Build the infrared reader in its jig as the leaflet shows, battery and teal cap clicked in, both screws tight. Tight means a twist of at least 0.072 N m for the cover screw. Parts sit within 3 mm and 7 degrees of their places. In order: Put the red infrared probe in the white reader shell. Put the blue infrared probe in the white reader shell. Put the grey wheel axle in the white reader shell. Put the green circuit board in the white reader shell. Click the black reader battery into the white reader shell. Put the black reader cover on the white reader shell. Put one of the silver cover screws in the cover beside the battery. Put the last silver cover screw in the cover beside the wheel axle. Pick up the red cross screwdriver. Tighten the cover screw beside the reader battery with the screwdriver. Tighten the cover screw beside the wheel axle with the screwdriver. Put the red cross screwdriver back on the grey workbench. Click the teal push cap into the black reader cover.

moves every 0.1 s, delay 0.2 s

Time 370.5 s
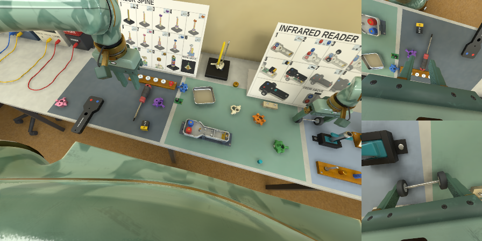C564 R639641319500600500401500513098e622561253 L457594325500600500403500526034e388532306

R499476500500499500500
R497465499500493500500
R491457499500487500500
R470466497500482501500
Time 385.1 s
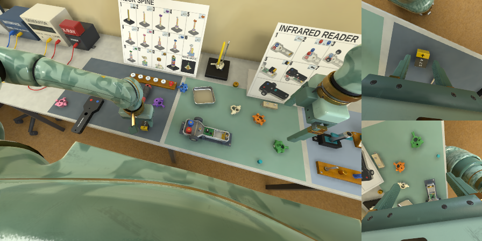C564 R579594295500600500475500403110e631536244 L460639310500600500401500511052e393553308

hold
L500499500500500500460
L500499500500500500460
L500500500500500500460
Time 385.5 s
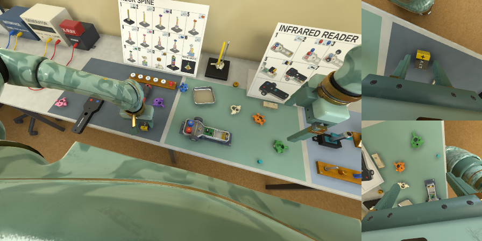C564 R579594295500600500475500403110e631536244 L460640310500600500401500511052e394554308

L500500499500500500490
L499500499500500500490
L499500499500500500490
hold
L500500500
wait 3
R511500497 L500494500
R522500494 L500487500
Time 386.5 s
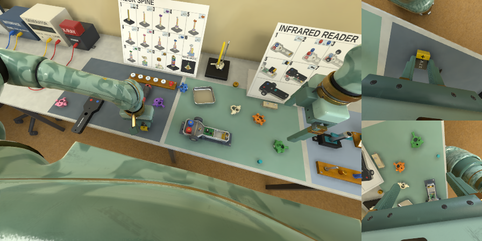C564 R579594295500600500475500403110e631536244 L459640310500600500401500511029e394554308

R533499491 L501481499
R538499489 L501478498500503500500
R534500490 L500476500500515500500
R526500493 L500474500500530501500
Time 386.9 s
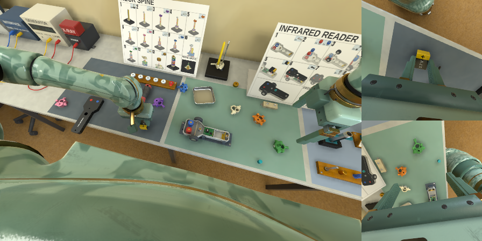C564 R587594293500600500475500403110e633536237 L459635310500600500401500511029e393552308

R514499497500500499500 L503472499500544501500
R505499499 L509472498500552501500
L518479497500555501500
L528487496500557501500
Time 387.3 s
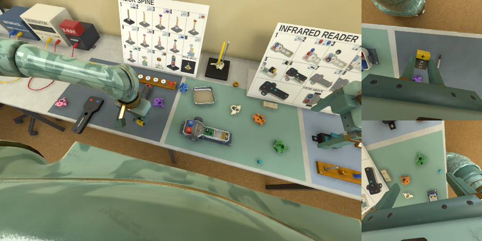C564 R598594290500600500475500403110e635535227 L460624310500600500412500548029e391546308

L535493495500558501500
L538496494500557500500
L539497494500557500500
L539497494500556500500
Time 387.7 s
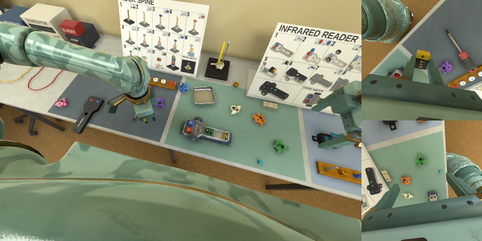C564 R598594290500600500475500403110e635535227 L470618309500600500475500597029e400545314

L538498494500556500500
L538498494500557500500
L538497494501557500500
L539497494501557500500
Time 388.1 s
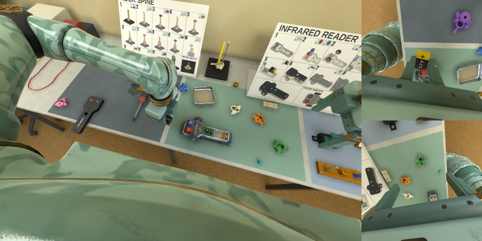C564 R598594290500600500475500403110e635535227 L487617306499600500555501584029e417547322

L539497494500556499500
L539498493500557500500
L538498494500557500500
L538497494500557500500
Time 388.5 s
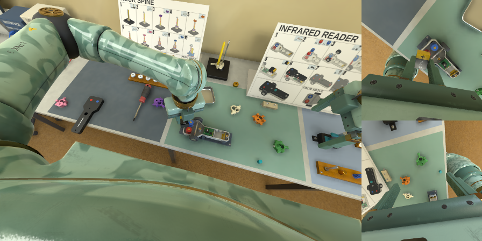C564 R598594290500600500475500403110e635535227 L503616304499600500599501516029e434550324

L538497494500557499500
L538497494500557499500
L538498494501557499500e535516489
L537500494501556499500e534517487
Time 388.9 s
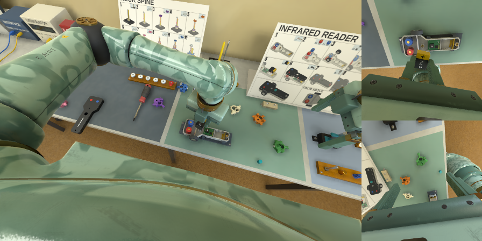C564 R598594290500600500475500403110e635535227 L519615301499600500579500438029e450554323

L532510495501553500500e529522484
L526520497500548500500
L514528498500535500500
L504529500501521499500
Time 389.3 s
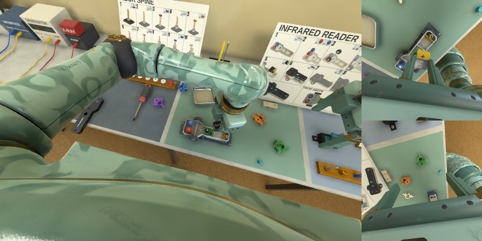C564 R598594290500600500475500403110e635535227 L534616299499600500509500400029e465561318

L499519501501509499500
hold
hold
L500499500500500500500
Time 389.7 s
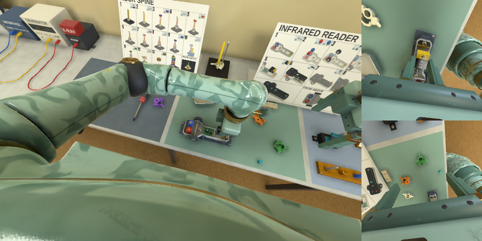C564 R598594290500600500475500403110e635535227 L538626298500600500473500404029e467570313

hold
L500501500
L500508499
L500516499
L499517499500501500500
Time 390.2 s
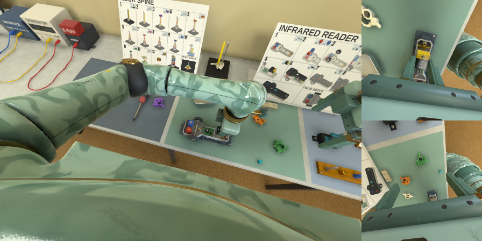C564 R598594290500600500475500403110e635535227 L538627299500600500473500404029e467570313

L499514500
L499512500
L499512500
L499512500
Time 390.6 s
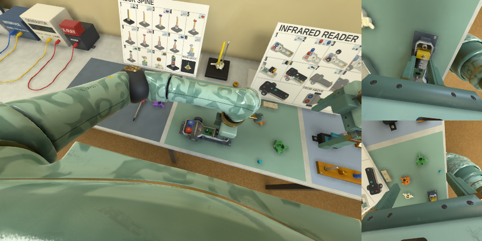C564 R598594290500600500475500403110e635535227 L539634299500600500472500404029e467574311

L499513500
L499510500
hold
hold
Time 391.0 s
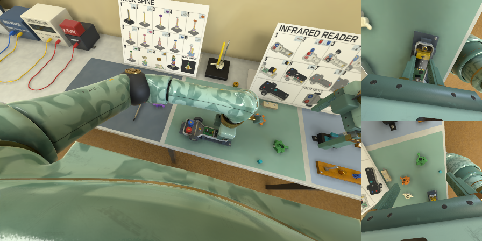C564 R598594290500600500475500403110e635535228 L539636299500600500472500404029e467575310

L499505500
L499501500500500500513
hold
L499500499
hold
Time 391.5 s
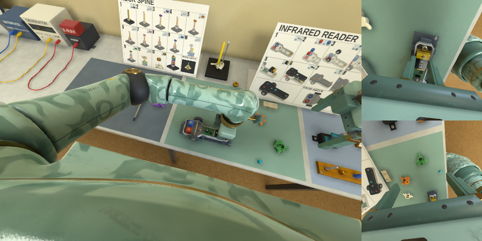C564 R598594290500600500475500403110e635535227 L538635299500600500472500404034e467575310

L500498500
L500492500
L500485500
L500479500
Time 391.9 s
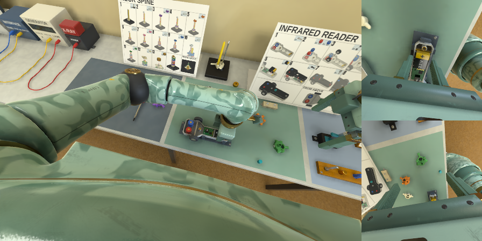C564 R598594290500600500475500403110e635535227 L538636299500600500472500404042e467575310

L498476500499498500528
L485475502499493500500
L469477505500487500500
L451485509500482500500
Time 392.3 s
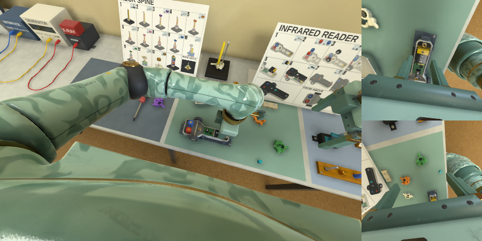C564 R598594290500600500475500403110e635535227 L538628299500600500473500404050e467571313

L438492511500480500500
L431496512499479501500e432495509
L429497512499479501500
L430498512499480501500
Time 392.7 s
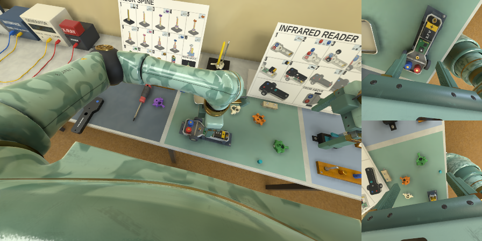C564 R598594290500600500475500403110e635535227 L520621302501600501496501400070e449565320

L430498512500480501500
L430497513500479501500
L430497512499479501500
L430497512499480501500
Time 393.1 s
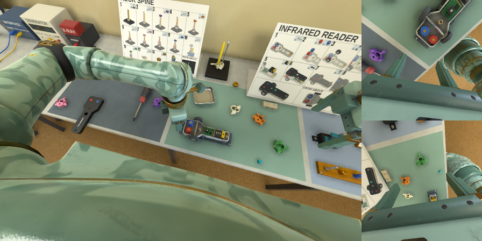C564 R598594290500600500475500403110e635535227 L491620307501600500525500403070e419562318

L429497513500480501500
L430497513500480501500
L430497512500479501500
L431497512500480500500
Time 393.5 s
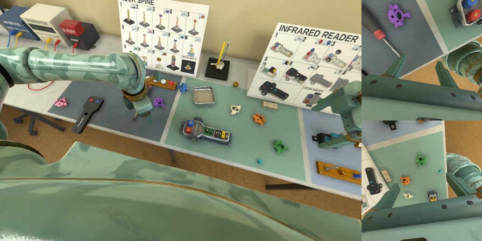C564 R598594290500600500475500403110e635535227 L463618313501600500552500415070e390555305

L430496513500480500500
L431496513500480501500
L431496513500480501500
L431496512500480500500
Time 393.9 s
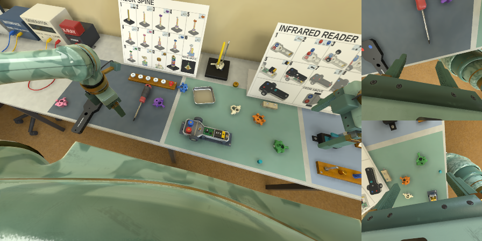C564 R598594290500600500475500403110e635535227 L433617318501600500575499434070e371545284

L432498512500480500500
L440508511500481501500
L451520509501483501500
L471528505501489501500
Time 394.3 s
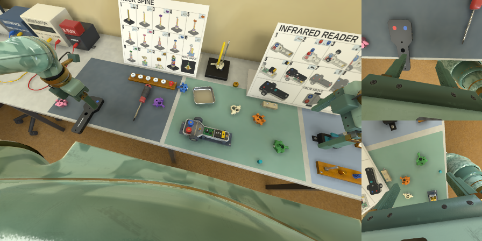C564 R598594290500600500475500403110e635535227 L405616323501600500591499458070e365535268

L489528501500495501500
L500518500
hold
L501500500501500500500
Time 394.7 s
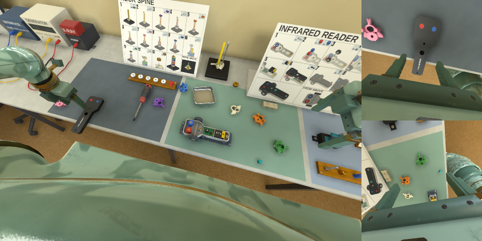C564 R598594290500600500475500403110e635535227 L391626326500600500597500475070e365536268

hold
L500500499
L500501499
L500509499
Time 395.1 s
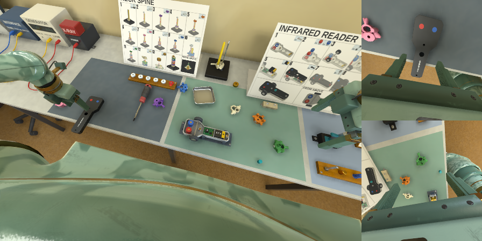C564 R598594290500600500475500403110e635535228 L391628326500600500597500475070e365536269

L500518499
L500524499
L500525499
L500523499
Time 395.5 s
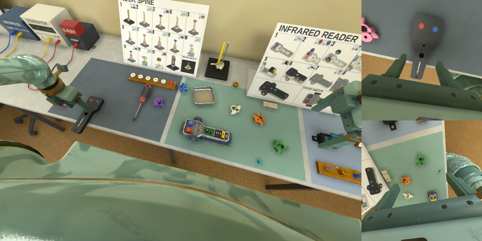C564 R598594290500600500475500403110e635535228 L391631326500600500597500475070e365537270

L500520499500499500500
L500512500
hold
hold
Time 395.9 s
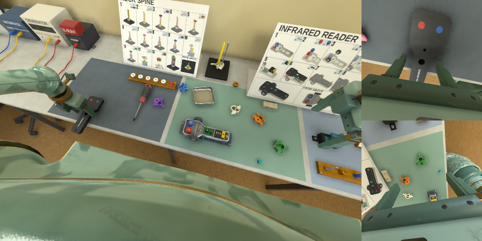C564 R598594290500600500475500403110e635535227 L391641325500600500597500476070e366541274

R500500499 L500500499500500500460
L500500500500500500460
L500500500500500500460
L500499500500500500490
